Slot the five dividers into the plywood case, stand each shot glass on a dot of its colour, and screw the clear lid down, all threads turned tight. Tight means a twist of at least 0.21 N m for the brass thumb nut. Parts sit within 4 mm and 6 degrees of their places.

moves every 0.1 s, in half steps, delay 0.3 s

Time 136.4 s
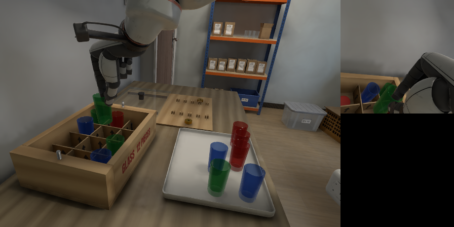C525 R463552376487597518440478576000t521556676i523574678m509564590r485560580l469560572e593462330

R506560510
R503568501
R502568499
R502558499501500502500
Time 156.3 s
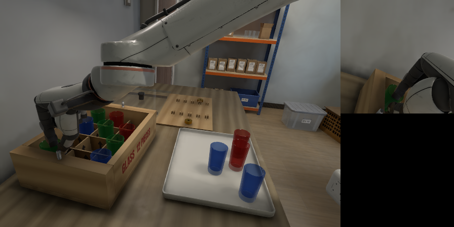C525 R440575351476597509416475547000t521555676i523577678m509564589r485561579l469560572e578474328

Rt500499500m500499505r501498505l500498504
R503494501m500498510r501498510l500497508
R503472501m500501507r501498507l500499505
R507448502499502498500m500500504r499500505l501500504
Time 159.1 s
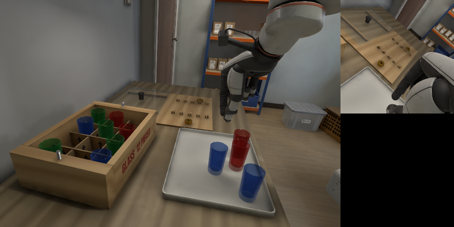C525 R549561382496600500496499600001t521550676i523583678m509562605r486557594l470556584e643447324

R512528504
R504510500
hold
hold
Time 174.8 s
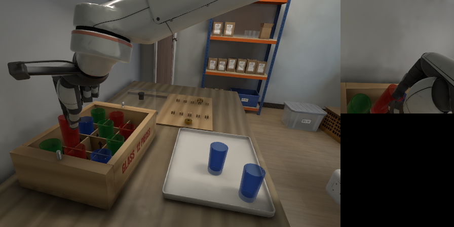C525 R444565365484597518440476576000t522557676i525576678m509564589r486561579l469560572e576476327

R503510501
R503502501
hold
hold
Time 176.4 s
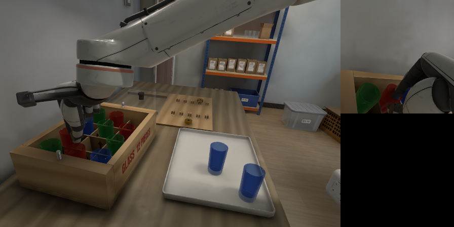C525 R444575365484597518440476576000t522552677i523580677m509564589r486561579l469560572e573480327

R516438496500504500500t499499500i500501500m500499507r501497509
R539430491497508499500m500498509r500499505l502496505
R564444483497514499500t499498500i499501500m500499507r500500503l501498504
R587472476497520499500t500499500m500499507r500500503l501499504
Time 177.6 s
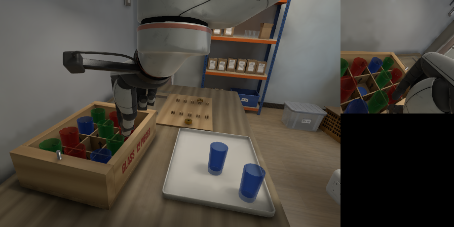C525 R482560354489598518464479591001t521550677i523583678m509562606r486557594l470556584e597460321

R606502473496524495500
R603500472496524495500
R603500472499524496500
R605502471499524496500
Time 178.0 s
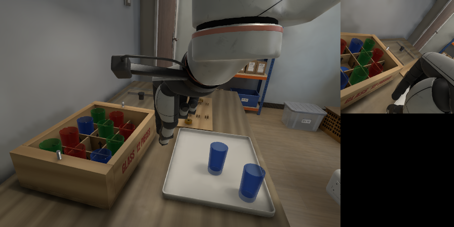C525 R504560348493598518480481596001t521550677i523583678m509562606r486557594l470556585e609454319

R603502472498524494500
R606500473498524494500
R604504474498524494500
R603508472498524494500
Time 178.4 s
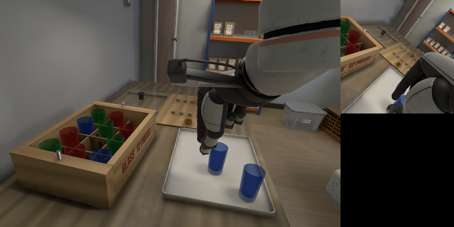C525 R527560341496598518497482598001t521550677i523583678m509562606r486557594l470556585e620450319

R581520477500518496500
R549536487500512496500
R522536496
R509518501
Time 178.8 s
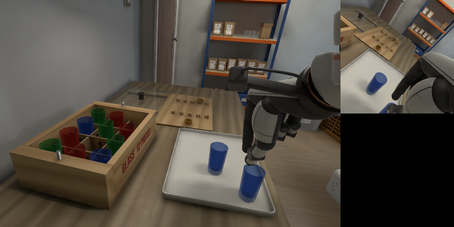C525 R546561336500599517512483598001t521550677i523583678m509562606r486557594l470556585e630448320

hold
hold
hold
R497518499
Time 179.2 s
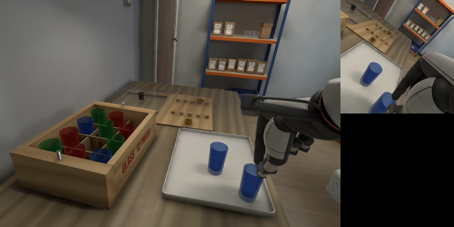C525 R553567334502598518516482597001t521550677i523583678m509562606r486557594l470556585e629448320

R494538496
R495542498
R498534501
R501518502
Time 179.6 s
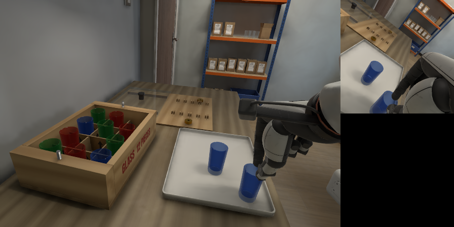C525 R553569334503598517517482597001t521550677i523583678m509562606r486557594l470556585e628449319

hold
hold
R501500502t500503500i500498500
Rt500505500i500496500
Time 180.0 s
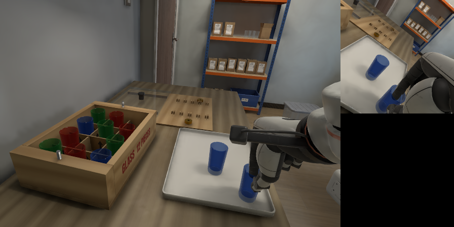C525 R552576333503598518517482597001t521550677i523583678m509562606r486557594l470556585e622450317

Ri500496500
Rt500504500i500495500
Rt500504500i501495500
Rt500502500i501495500
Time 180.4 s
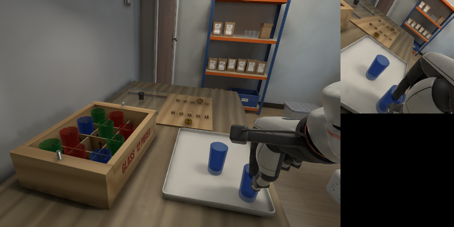C525 R552576333503598517516482597000t521554677i523581678m509562606r486557594l470556585e622450317

Rt500504498i501495498m500500499r500500499l500500499
Rt501510496i502490496m500500496r500500496l500500496
R502496499t501515494i502487494m500499495l501501496
R502472499t502512496i502490496m500500495r500500496l501501496
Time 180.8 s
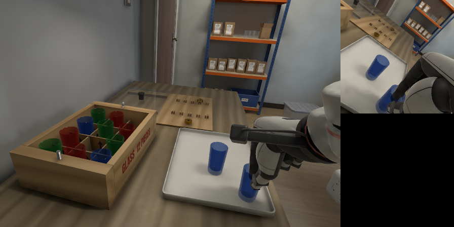C525 R552576333503598517516482597000t521555677i523578679m509562606r486557594l470556585e622450317

R501444502t501506498i500495498m500500495r500500496l501501496
R501416502t501504499i500496499m500500495r500500496
R497400503t502506499i501494498m500500496r499501496l500501497
R479404506500494500500t502508498i501492497m500500496r499501496l500501497
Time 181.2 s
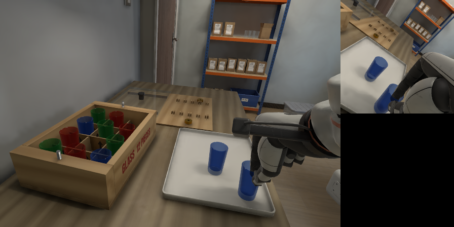C525 R552572333503598517516482597000t521557676i524576678m509561600r486557589l470557580e624449317

R454422514500488500500t502509497i501490496m500500496r500501496l500501497
R425454523502482499500t502511496i502489496m500500496r500501496l500501497
R404482529503476501500t502512496i502488496m500501496l500501497
R394498531503472501500t502513496i502487496r499502498
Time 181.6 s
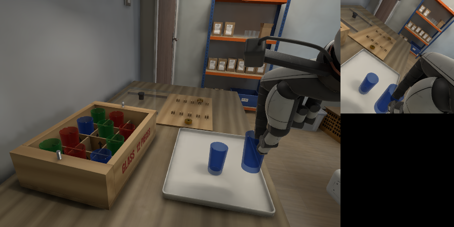C525 R549552334502599517513483598000t521557676i523577678m509562594r486558584l470558576e635448322

R392500532501470504500i502487495m500502498
R394500531501472504500r499502499
R394498531502472506500
R394498531502470506500
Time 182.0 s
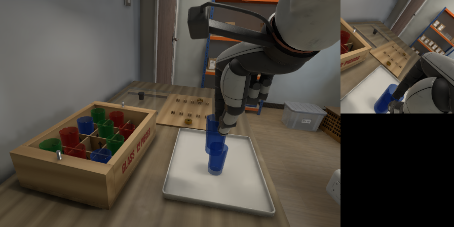C525 R528548340500599517495483598000t521557676i523576678m509563590r486559580l469559572e628448321

R394498531502470506500
R394498531504472505500
R396500530504472505500
R394500531505470507500
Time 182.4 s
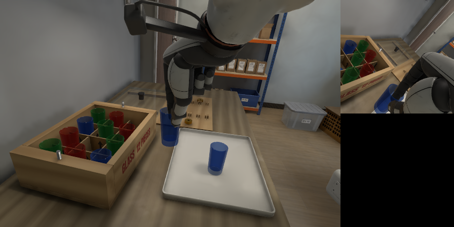C525 R504548347496598517475482595000t521557676i523576678m509564590r485561580l469559572e617451320

R396498530503472507500
R396498530502472506500
R400500531504472505500
R422510525504478505500
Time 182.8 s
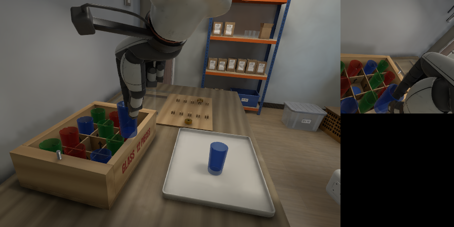C525 R484548353492598518458480588000t521557676i523576678m509564590r485561580l469559572e605455322

R446518515502484506500t503513496r500501499
R473514508
hold
hold
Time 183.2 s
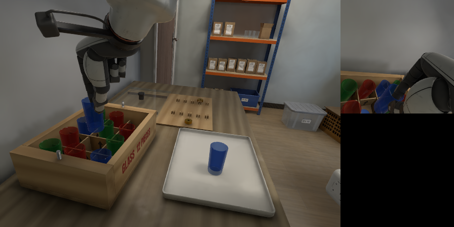C525 R461550359488598518441478578000t521557676i523576678m509564590r485561580l469559572e593462324

R502498499501498504500
hold
hold
R506520504496500501500
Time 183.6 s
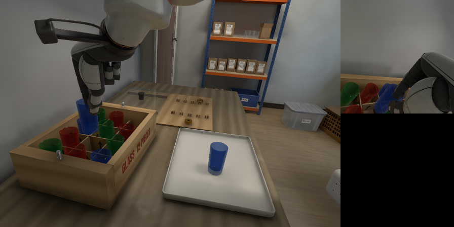C525 R459551360486597518440477576000t521558676i523576678m509564590r485561579l469559572e591463325

R509544507494502502500
R507564508
R503570503
R503568501
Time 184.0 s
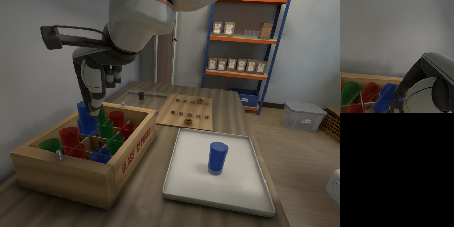C525 R460555360485597517440477576000t521558676i523576678m509564590r485561579l469559572e591463325

R502558499
R502540499
R503526501
R503512501
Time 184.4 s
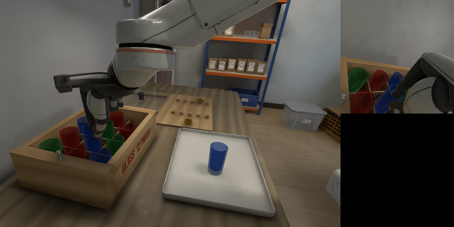C525 R460570361485598516440478577000t521558676i523576678m509564590r485561579l469559572e587466326

Rt504513495
hold
hold
Rt502506498i501494498
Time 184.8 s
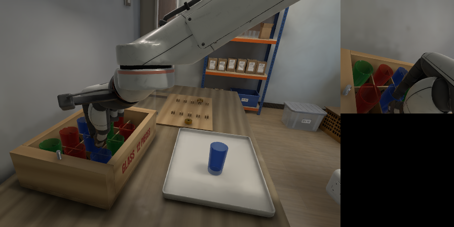C525 R460575361484597516440478577000t521558676i523576678m509564590r485561579l469559572e584468326

Rt500500501i500501500
Rt500499500
Rt500499500i500501500
Rt500498500i500502500
Rt500498500
Rt500498500i499502500
hold
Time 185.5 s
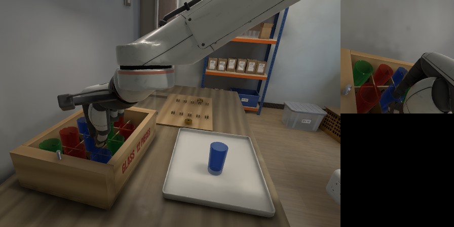C525 R460575361484597516440478577000t521556676i523578678m509564590r485561579l469559572e584468326

Rt500498500m500500503r500499502l500499502
Rt500498500i500501500m500501506r501495505l501496504
R502486499i500501500m500499507r501499507l500497507
R502464499i500501500m499498510r501499505l500499505
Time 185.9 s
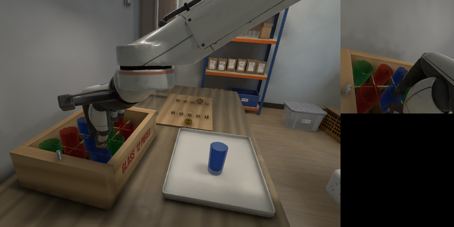C525 R460575361484597516440478577000t521554676i523580678m509564590r485561579l469559572e584468326

R494440500t501499500m499497507r500499503l501500503
R478428504499498498500m500498505r499501505l501501504
R454440508498498494500t500498500i499502500m500500503r499501505
R427468512495500493500m500501503r499501504l500500502
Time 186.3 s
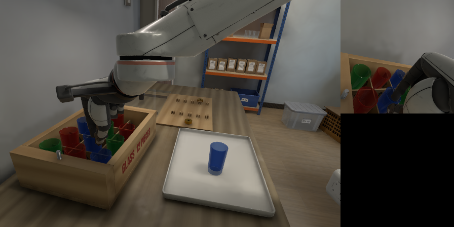C525 R460572361484597516440478577000t521552676i523581678m509563598r487559586l469556578e585467326

R426502510498500494500i500501500l500500502
R449524507499498496500r500499502
R475524503l501500502
Rr500499501l501499501
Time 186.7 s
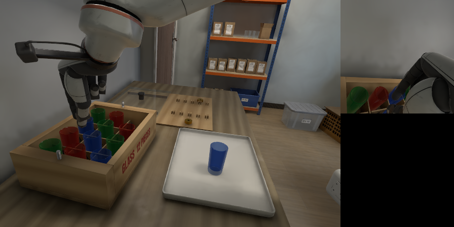C525 R448560363488598514439482577001t521550676i522583678m509562604r486559592l469556582e581472327

Rr500499501l501499501
hold
hold
R501522502
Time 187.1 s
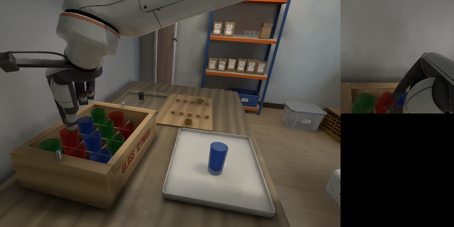C525 R442564363490599513438483577001t521550676i523583678m509562605r486558593l470556584e574479328

R500542504
R501550504
R503536501
R503520501
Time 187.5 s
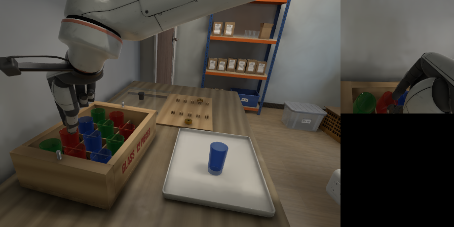C525 R442567363489599513438483577001t521550676i523583678m509562605r486557594l470555585e574479328

hold
hold
hold
Rt500504500i500496500
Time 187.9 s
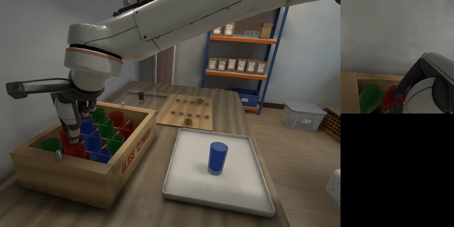C525 R442574364489598513438483577001t521550676i523583678m509562605r486557594l470555585e572482328

hold
Ri500496500
Rt500503500i500496500
Rt500503500i500496500
Rt500504500i501495500
Rt500502499i500497499
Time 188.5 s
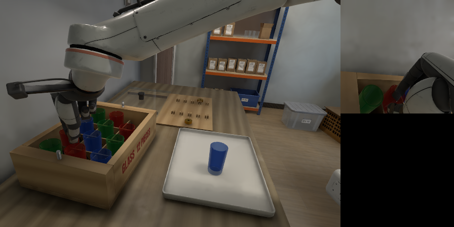C525 R442575364489598513438483577000t521553676i523579678m509562605r486557594l470555585e572482328

Rt501507498i502492497m500500497r500500497l500500497
Rt501512496i502487495m500500495r500500496l501500496
R502498499i502489496r500500496l501501496
R502484499t501506498i501494498m500500495r500500496l501501496
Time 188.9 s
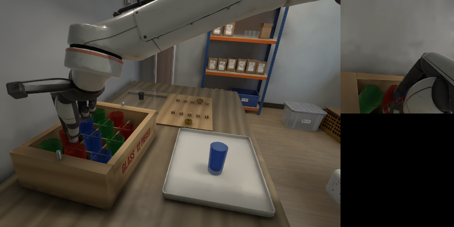C525 R442574364489598513438483577000t521555677i523577679m509562605r486557594l470555585e572482328

R502460499t501504498i501496498m500500496r500500496l501501496
R502430499t501505498m500500496r500501496
R502408499t502507498i501493498m500500496r500501496l500501497
R503410501t502508498i501491497m500500496r500501496l500501497
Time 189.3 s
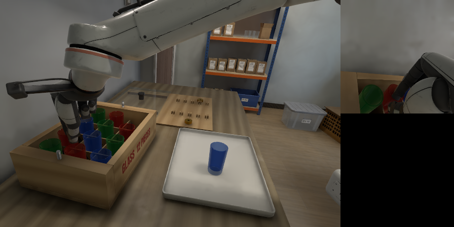C525 R442574364489599513438483577000t521556676i524575678m509562600r486557589l470556580e572482328

R503428501t502509497i502490496m500500496r500501496l500501497
R503460501t502511497i502489496m500500496r500501497l500501497
R502482499t502513496i502488496m500501496r499501497
Rr499502498l500501498
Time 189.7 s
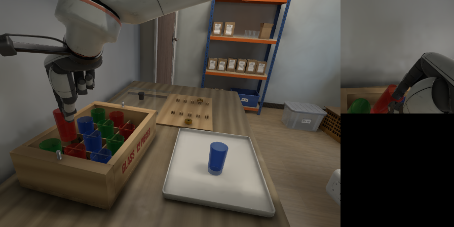C525 R442557364489598513438482577000t521556676i524576678m509563594r486558584l470558576e575477328

Ri502486495l500501499
Rr500502499
R506502504502500506500
R513512510507500512500
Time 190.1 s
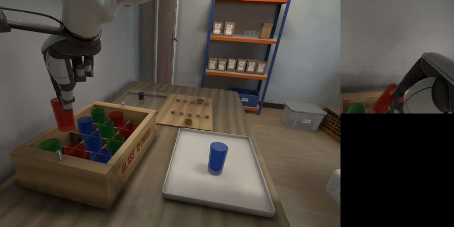C525 R442552364489598513438483577000t521557676i524576678m509563589r486559580l469559573e576476328

R513534510507500512500
R508564503
R503580501
R503578501
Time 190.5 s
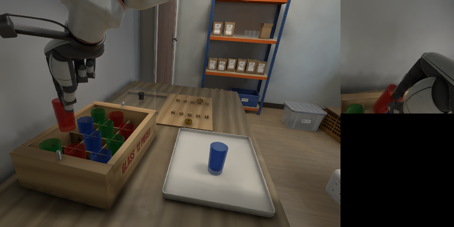C525 R443553365485598516439478576000t521557676i524575678m509564589r486561580l469560572e578474327

R503558501
R503540501
R502520499
R502506499
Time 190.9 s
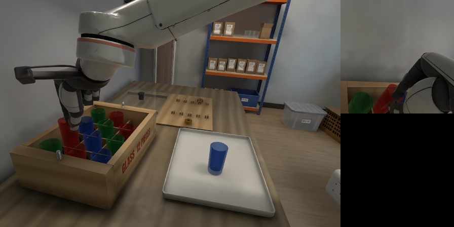C525 R444569365483597517439476576000t521557676i524575678m509564589r486561580l469560572e576477328

hold
R503498501
hold
Rt501506498i500493498
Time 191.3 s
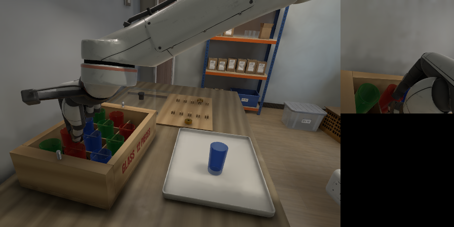C525 R444575365482597517439476576000t521557676i524575678m509564589r486561580l469560572e574479328

Rt499500500i500499500
Rt500499500i500501500
Rt500499500i500502500
Rt501498500
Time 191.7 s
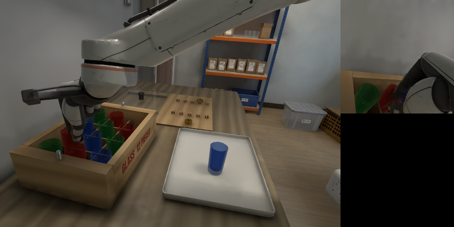C525 R444575365483597517439476576000t521557676i524575678m509564589r486561580l469560572e574479328

Rt501497500i500503500
hold
Rt500499500
Ri500502500m500500503r500498503l500499502
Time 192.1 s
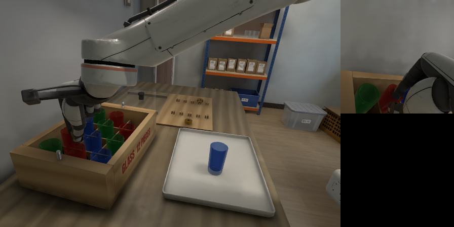C525 R444575365483597517439476576000t521554676i524578678m509564589r486561580l469560572e574479328

Ri499502500m500498510r500497509l501497508
R502484499t500499500m500500508r500499507l501498505
R502460499i499501500m500500504r500499504l501498508
R515438500500498500500m500498506r500500503l501499506
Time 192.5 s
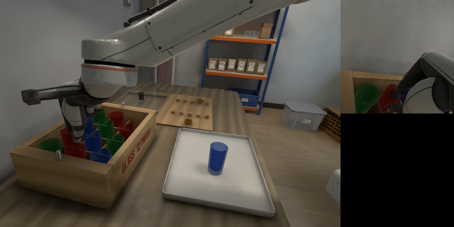C525 R444575365483597517439476576000t522552676i524580678m509564590r486560580l469559572e574479328

R539430500500492496500m500498506
R566444498500484494500t500499500i500501500r500500503
R589472497499478492500m500501503r500500503
R603494498498474490500r500500503l500500501
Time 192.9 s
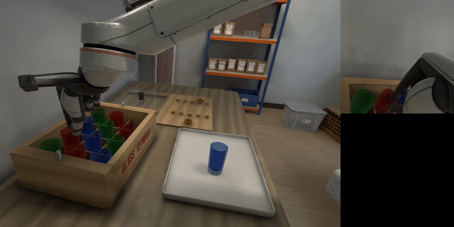C525 R444569365482597517439476576000t521551676i523582678m509563598r486558587l469556581e577475328

R604500497496472489500
R607500499496472489500r500499502
R606500497496472489500
R604502497496472489500
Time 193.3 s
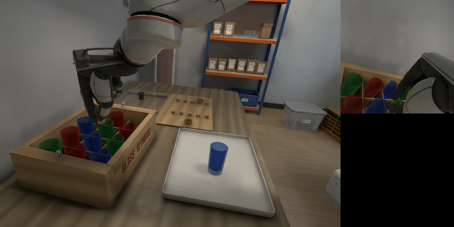C525 R462560364485598515427479565000t521550676i523583678m509561605r486558592l470556584e594461329

R600502497496474489500
R591502496496478489500
R572500497494482491500
R559502498495484493500
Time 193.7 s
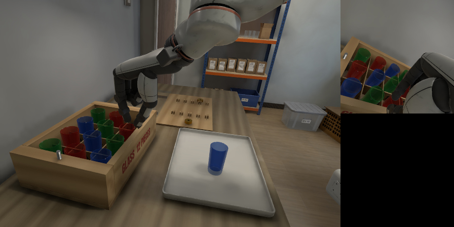C525 R485560363489599510413486548000t521550676i523583678m509562605r486557594l469556585e613452330

R555502498497486493500
R552500496498486494500
R552500496496486495500
R553500498496486495500
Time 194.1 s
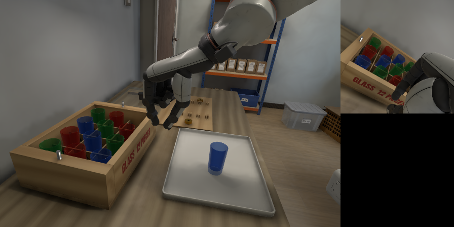C525 R502560362493600506407491535000t521550676i523583678m509562605r486557594l469556585e627449329

R551500499496486495500
R555500498496484495500
R568504497495482493500
R577508498495480493500
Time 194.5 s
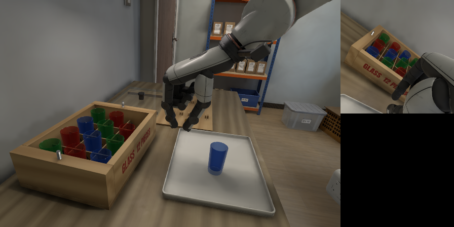C525 R514560362495600504403494525000t521550676i523583678m509562605r486557594l469556585e636447327

R559522498496484495500
R534538499497490497500
R515534500
hold
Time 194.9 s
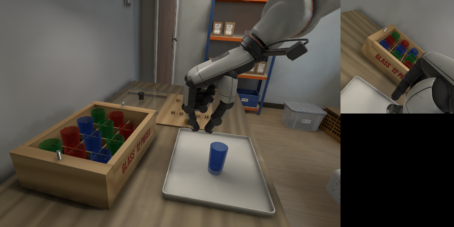C525 R528561361498600501401498512000t521550676i523583678m509562605r486557594l469556585e645447323

hold
hold
R503518501
R505538502
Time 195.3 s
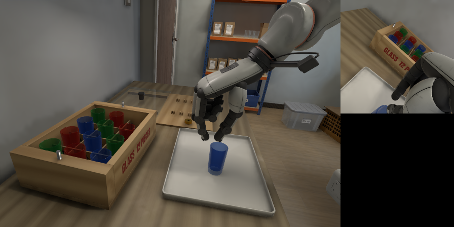C525 R533567361499600500400499508000t521550676i523583678m509562605r486557594l469556585e644447323

R504544500
R502536499
R502520499
hold
